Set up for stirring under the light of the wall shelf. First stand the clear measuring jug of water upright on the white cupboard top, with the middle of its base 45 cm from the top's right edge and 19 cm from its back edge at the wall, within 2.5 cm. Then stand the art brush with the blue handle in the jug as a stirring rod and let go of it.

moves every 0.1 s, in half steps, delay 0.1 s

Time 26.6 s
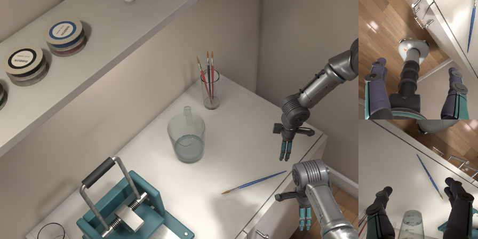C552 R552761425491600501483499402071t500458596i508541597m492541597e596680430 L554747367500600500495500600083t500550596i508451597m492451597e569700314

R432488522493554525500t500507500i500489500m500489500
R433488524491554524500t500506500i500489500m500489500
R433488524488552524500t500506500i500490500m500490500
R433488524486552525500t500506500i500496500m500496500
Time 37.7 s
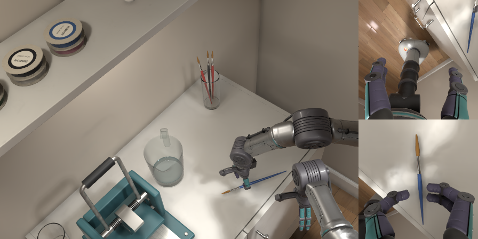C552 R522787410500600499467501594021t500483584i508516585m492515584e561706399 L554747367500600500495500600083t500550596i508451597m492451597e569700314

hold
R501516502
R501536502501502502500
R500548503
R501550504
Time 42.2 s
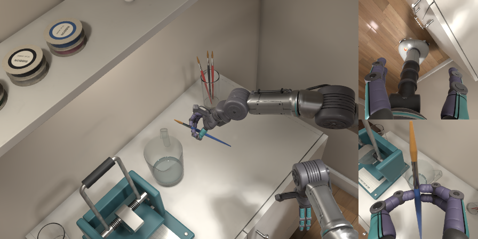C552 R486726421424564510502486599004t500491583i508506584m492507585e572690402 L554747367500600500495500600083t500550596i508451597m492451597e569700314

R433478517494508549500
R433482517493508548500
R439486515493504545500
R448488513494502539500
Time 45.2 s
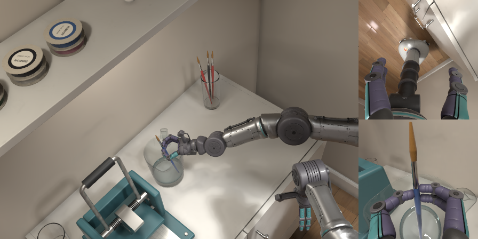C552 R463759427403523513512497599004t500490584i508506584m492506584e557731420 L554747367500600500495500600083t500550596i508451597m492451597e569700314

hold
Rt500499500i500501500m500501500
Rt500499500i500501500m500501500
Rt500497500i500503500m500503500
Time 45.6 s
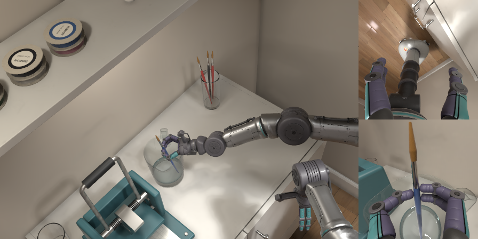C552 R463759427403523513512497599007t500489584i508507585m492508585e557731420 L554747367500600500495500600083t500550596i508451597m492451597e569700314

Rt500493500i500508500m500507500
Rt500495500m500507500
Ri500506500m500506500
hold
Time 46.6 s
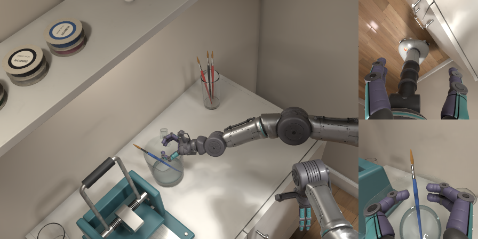C552 R463759426403523513512497599021t500483584i508516585m492516585e557731420 L554747367500600500495500600083t500550596i508451597m492451597e569700314

R535482494
R547476493
R564470493
R579466489
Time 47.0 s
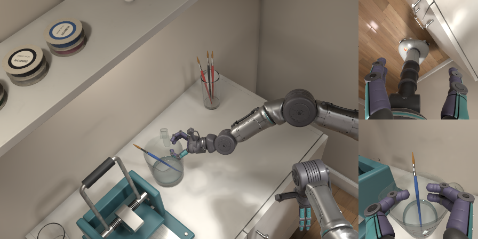C552 R472755425403522513512497599021t500483584i508516585m492516585e560719426 L554747367500600500495500600083t500550596i508451597m492451597e569700314

R582466487
R576468489
R557476490
R537484493
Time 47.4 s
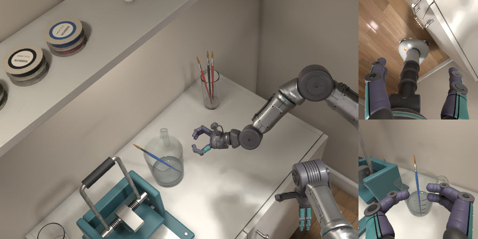C552 R488747423403522513512498599021t500483584i508516585m492516585e570705435 L554747367500600500495500600083t500550596i508451597m492451597e569700314

R518492497
R507498500
R502500499
hold
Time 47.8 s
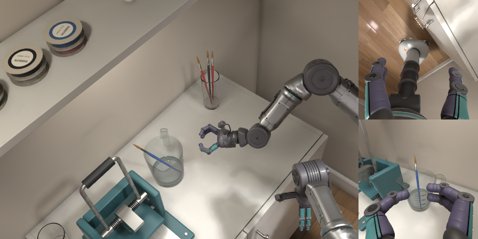C552 R492746423403522513512497599021t500483584i508516585m492516585e573702436 L554747367500600500495500600083t500550596i508451597m492451597e569700314

hold
R500500500
hold
hold
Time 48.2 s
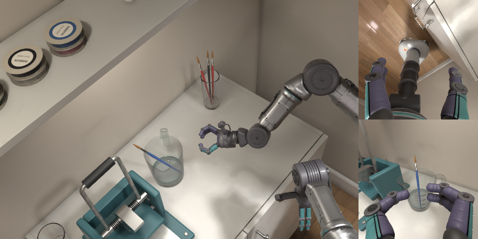C552 R492746423403523513512497599021t500483584i508516585m492516585e573702436 L554747367500600500495500600083t500550596i508451597m492451597e569700314

hold
hold
hold
hold
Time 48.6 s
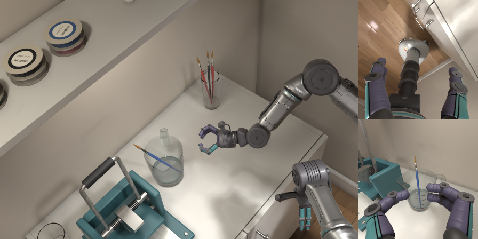C552 R492746423403523513512497599021t500483584i508516585m492516585e573702436 L554747367500600500495500600083t500550596i508451597m492451597e569700314

done
